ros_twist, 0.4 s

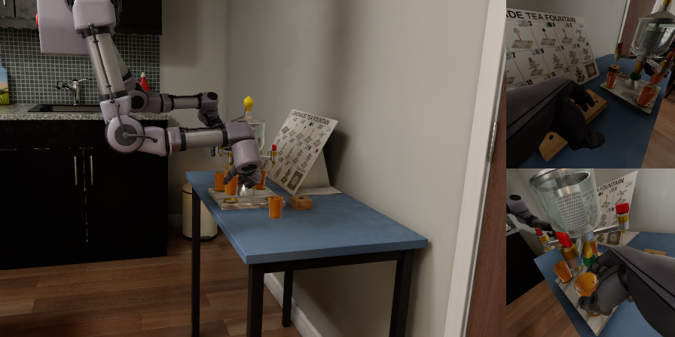R 442 -98 89, -35 68 -64, 89 46 0, 35, tips 15 22 124, 23 72 125, 5 71 125, -12 42 56, -28 39 52. L 506 267 102, -32 -53 -79, -85 53 0, 52, tips 15 -13 124, 23 -80 125, 5 -80 125, -11 -40 66, -27 -38 59. Base. Camera 31 -1458 440, 32 92 -21, 95 -32 3

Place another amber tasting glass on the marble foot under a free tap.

right_twist: {linear: {x: -0.001, y: 0.007, z: -0.015}, angular: {x: 0.00, y: 0.00, z: 0.02}}
right_gripper: {position: 0.021}
right_thumb: {thumb_x: 0.000, thumb_y: 0.000, thumb_z: 0.000}
right_index: {index_x: 0.000, index_y: 0.000, index_z: 0.000}
right_middle: {middle_x: 0.000, middle_y: 0.000, middle_z: 0.000}
right_ring: {ring_x: 0.000, ring_y: 0.000, ring_z: 0.000}
right_little: {little_x: 0.000, little_y: 0.000, little_z: 0.000}
left_twist: {linear: {x: 0.000, y: 0.000, z: 0.000}, angular: {x: 0.00, y: 0.00, z: 0.00}}
left_gripper: {position: 0.052}
left_thumb: {thumb_x: 0.000, thumb_y: 0.000, thumb_z: 0.000}
left_index: {index_x: 0.000, index_y: 0.000, index_z: 0.000}
left_middle: {middle_x: 0.000, middle_y: 0.000, middle_z: 0.000}
left_ring: {ring_x: 0.000, ring_y: 0.000, ring_z: 0.000}
left_little: {little_x: 0.000, little_y: 0.000, little_z: 0.000}
cmd_vel: {linear: {x: 0.000, y: 0.000}, angular: {z: 0.000}}
